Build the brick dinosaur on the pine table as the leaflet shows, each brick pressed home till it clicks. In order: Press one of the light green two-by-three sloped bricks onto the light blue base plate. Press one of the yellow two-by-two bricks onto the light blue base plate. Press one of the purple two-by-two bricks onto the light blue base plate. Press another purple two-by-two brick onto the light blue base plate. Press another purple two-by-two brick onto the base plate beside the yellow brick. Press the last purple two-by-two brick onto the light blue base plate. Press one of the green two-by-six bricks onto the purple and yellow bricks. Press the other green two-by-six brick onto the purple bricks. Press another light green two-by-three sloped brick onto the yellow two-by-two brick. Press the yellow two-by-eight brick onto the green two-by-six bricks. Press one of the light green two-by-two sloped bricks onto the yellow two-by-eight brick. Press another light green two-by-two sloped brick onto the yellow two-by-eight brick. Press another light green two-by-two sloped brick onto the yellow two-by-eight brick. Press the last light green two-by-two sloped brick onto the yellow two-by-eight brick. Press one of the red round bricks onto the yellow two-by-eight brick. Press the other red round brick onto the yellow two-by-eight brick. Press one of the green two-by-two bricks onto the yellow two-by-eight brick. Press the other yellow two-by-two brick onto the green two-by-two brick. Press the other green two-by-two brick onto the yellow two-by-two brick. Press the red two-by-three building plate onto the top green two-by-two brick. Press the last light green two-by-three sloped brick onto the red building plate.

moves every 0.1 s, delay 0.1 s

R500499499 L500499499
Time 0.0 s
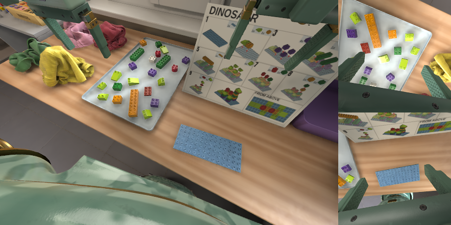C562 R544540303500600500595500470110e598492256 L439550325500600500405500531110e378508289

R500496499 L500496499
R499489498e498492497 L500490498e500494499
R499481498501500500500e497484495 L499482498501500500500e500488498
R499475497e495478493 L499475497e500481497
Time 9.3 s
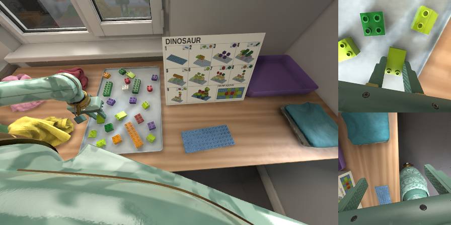C562 R636541268500600500526500403110e629516202 L412623309500600500401500486031e362539265

L511475500500502500500
L522472502500505500500
L535478503500510500500
L544488503499515500500
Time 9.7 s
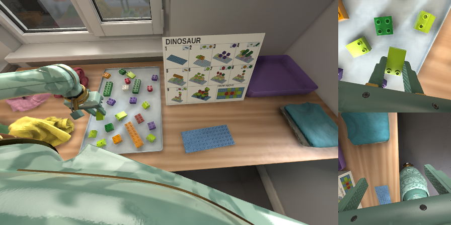C562 R636541268500600500526500403110e629516202 L421612310500600501400500494031e364537271

L548496502499518500500
L548500500500519500500
L548501498501519500500
L549501496500519499500e537495548
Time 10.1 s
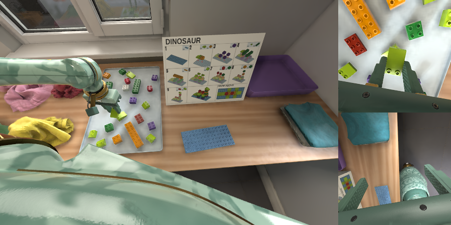C562 R636541268500600500526500403110e629516202 L442611311499600500402499522031e376536294

L549501494500519499500
L548500492500519500500
L547501489500520500500
L547501488500520499500
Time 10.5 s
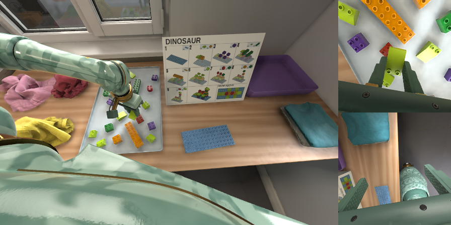C562 R636541268500600500526500403110e629516202 L461612308499600500411499546031e396535313

L547501485500519499500
L546500483500519499500
L545500482500519499500
L543501480500519500500
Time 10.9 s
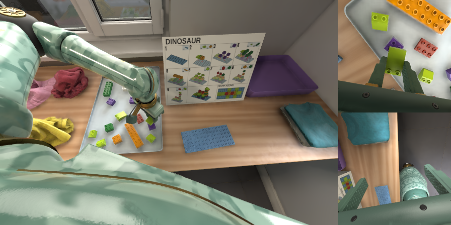C562 R636541268500600500526500403110e629516202 L482612302500600500429500570031e419536323

L543501478500519500500
L542501476500519499500
L541502474500519499500
L540503474500519499500
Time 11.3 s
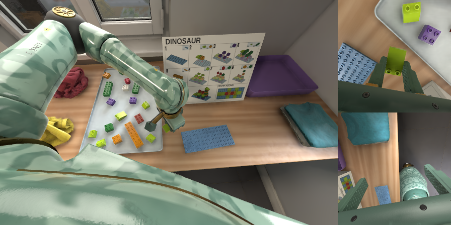C562 R636541268500600500526500403110e629516202 L501613292500600500452500588031e444538325

L536506474500519500500
L529509477500518500500
L519511485500514499500
L509511492500509499500
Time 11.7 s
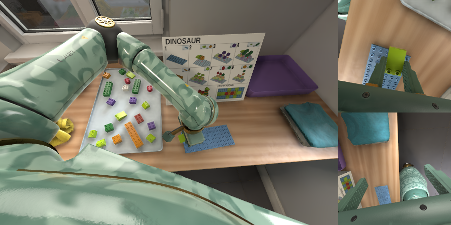C562 R636541268500600500526500403110e629516202 L516616282499600500478500597031e460543322

L503506497
L500501499500501500500
hold
hold
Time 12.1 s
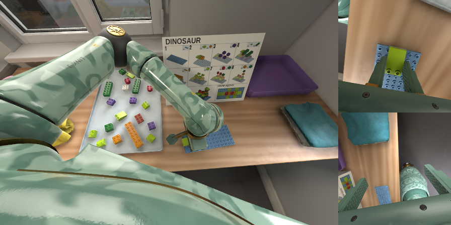C562 R636541268500600500526500403110e629516202 L517619281500600500483500599031e461544321

hold
L500500500
L501500502
L504500505499500499500
L504502506
L502506503
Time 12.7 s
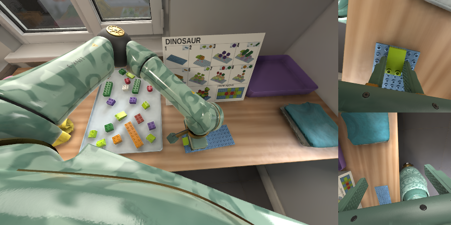C562 R636541268500600500526500403110e629516202 L518619282500600499483501599031e461545322

L500507500
L500506499
L500505499
L500504500
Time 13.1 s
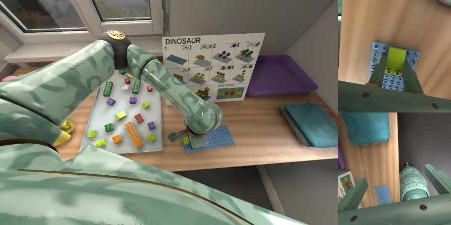C562 R636541268500600500526500403110e629516202 L519622282500600499483501599031e461547321

L500505500
L500508500
L500511500
L500512500
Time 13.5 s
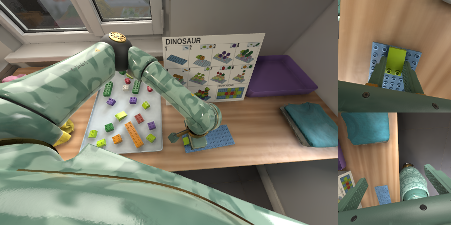C561 R636541268500600500526500403110e629516203 L519623283500600499483501599031e461548321

L500514500
hold
hold
hold
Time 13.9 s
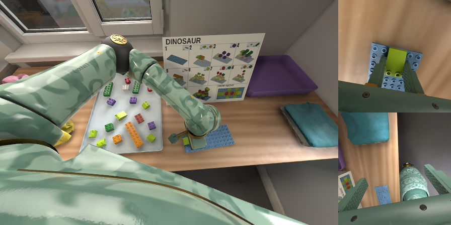C561 R636541268500600500526500403110e629516203 L519625283500600500483500599031e461549321

L499505500
L499502500499500500510
L499501500499500500504
hold
hold
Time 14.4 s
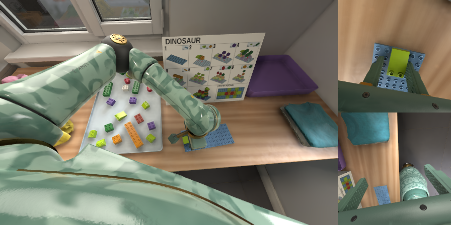C562 R636541268500600500526500403110e629516202 L519624283500600500483500598035e461549321

hold
hold
hold
L499494499
L498485500e497492502
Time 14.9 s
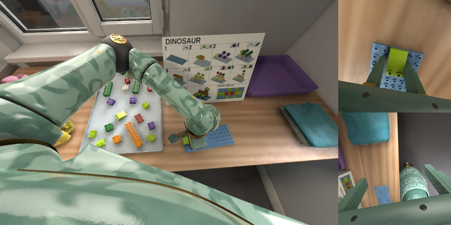C562 R636541268500600500526500403110e629516202 L519624282500600499483501598035e461548321

L492474506e489484506
L483469514500500500504
L472477523500501500500
L464488530500502500500
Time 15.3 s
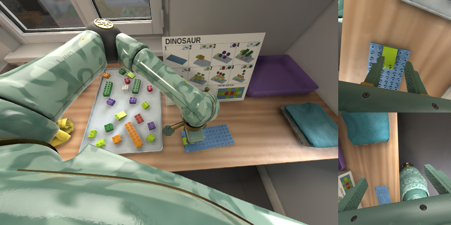C562 R636541268500600500526500403110e629516202 L509612290501600499484501599039e451540324

L460495533500502501500
L459499534500503501500
L459501534500504500500
L460501534500504500500
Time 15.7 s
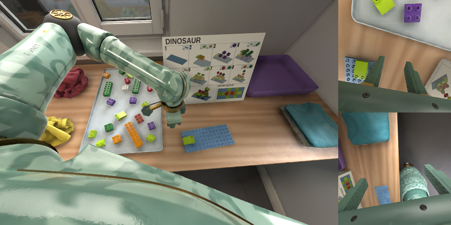C562 R636541268500600500526500403110e629516202 L494611303501600499488501599039e427539325

L460501534500504501500
L460501534500505501500
L460500534501506500500
L460500534501507500500
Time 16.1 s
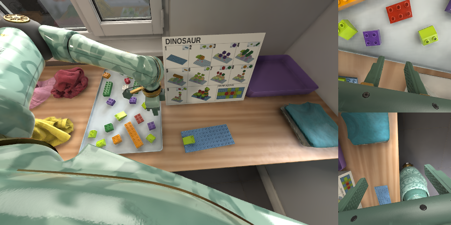C562 R636541268500600500526500403110e629516202 L476612318501600499496501600039e406539318

L460501534501508500500
L460501534500508500500
L460500534501508500500
L460500534501508501500
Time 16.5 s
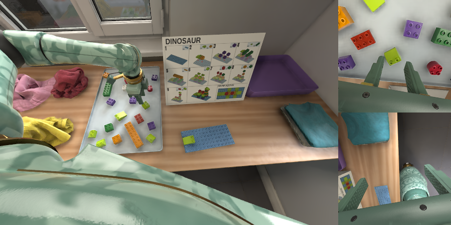C562 R636541268500600500526500403110e629516202 L458612332501600499508501600039e392539310

L460501534501508501500
L461501534501507500500
L460500534501507500500
L460500535501507500500
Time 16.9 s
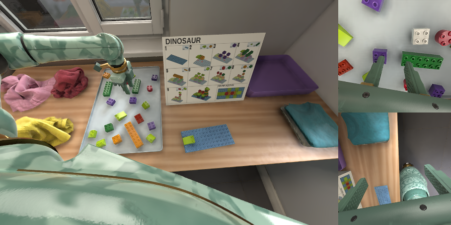C562 R636541268500600500526500403110e629516202 L438613349500600499520501598039e385540305

L460500535501507500500
L460501534501506500500
L460500534501506501500
L461500534501505501500
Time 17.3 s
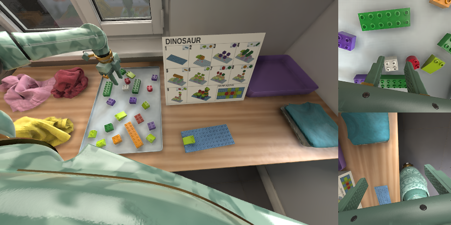C562 R636541268500600500526500403110e629516202 L420613364500600499529501596039e384541303

L461501535501504500500
L462502534501503500500
L466504531501503501500e517503513
L471506526501502501500
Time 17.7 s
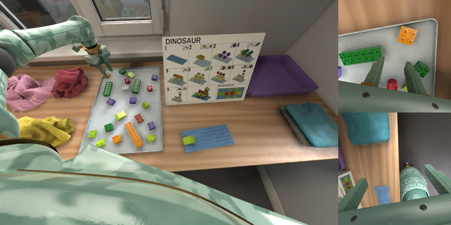C562 R636541268500600500526500403110e629516202 L405614376501600499533501594039e389543308

L481508518
L490509510501501501500
L497505505
hold
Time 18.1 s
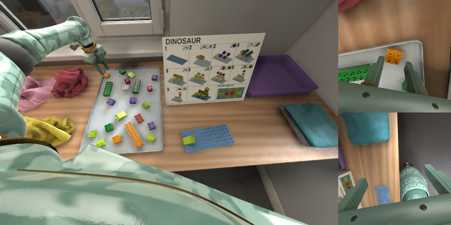C562 R636541268500600500526500403110e629516202 L399618381500600499535501594039e394545311

hold
hold
hold
L498506498501501500500
L497512497
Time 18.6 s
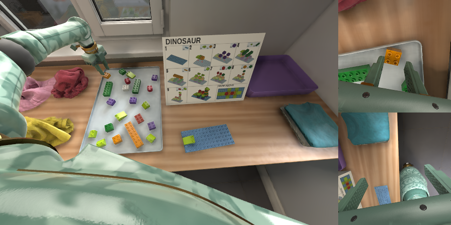C562 R636541268500600500526500403110e629516202 L399618381500600500535500594039e394546311

L498512497
L499509498
L499505499
hold
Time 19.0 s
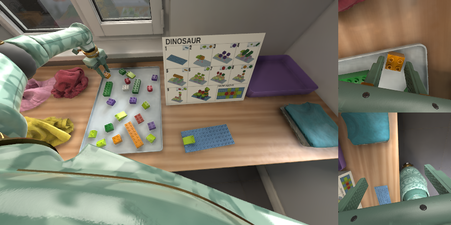C562 R636541268500600500526500403110e629516202 L398623380500600500535500594039e394548311

hold
L500500500500501500461
hold
hold
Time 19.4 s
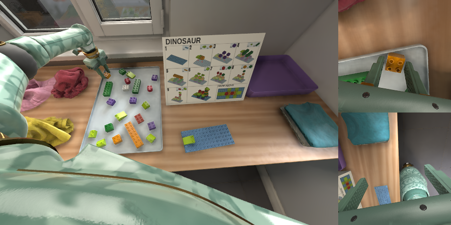C562 R636541268500600500526500403110e629516202 L398623380500600500536500593031e394548311

L500499499
hold
hold
hold
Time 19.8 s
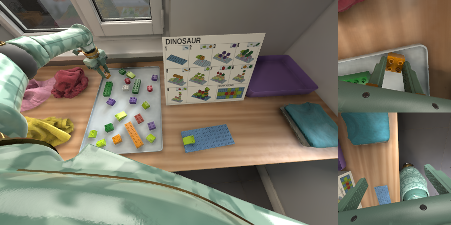C562 R636541268500600500526500403110e629516202 L398623380500600500536500593031e394548311

hold
L500492500
L501482498
L509473492
L519469484499499500500
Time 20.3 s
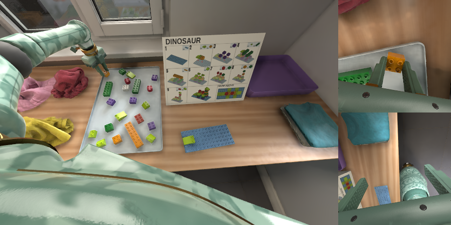C562 R636541268500600500526500403110e629516202 L401615378500600501536499593031e391544309

L530477475
L539488469499498499500
L544496466499497499500e490492492
L545499466499497499500
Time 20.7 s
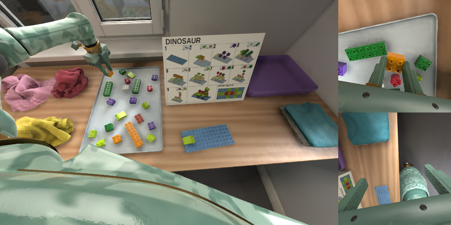C562 R636541268500600500526500403110e629516202 L416610367499600501533499594031e384540304

L544500465499497499500
L544501465499496499500
L544501465499495500500
L544501465499494500500
